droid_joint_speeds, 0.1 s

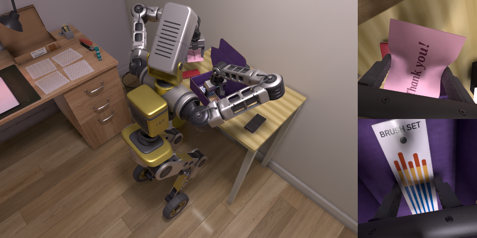R joints 118 29 -112 127 -77 59 16, 319 -38 22, 5 20 -98, -97 25 0, 55. L joints 135 45 -122 111 -59 80 -71, 396 189 111, 1 -5 -100, 82 -57 3, 83. Torso joints 244. Base. Camera -413 -624 940, 41 48 -77, 76 -65 -1

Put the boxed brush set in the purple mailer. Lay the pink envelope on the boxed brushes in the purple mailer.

[-0.02, -0.01, 0.00, 0.00, -0.02, -0.01, 0.01, 0.37, 0.00, 0.00, 0.00, 0.00, 0.00, 0.00, 0.00, 0.25, 0.000, 0.000, 0.000, 0.00]
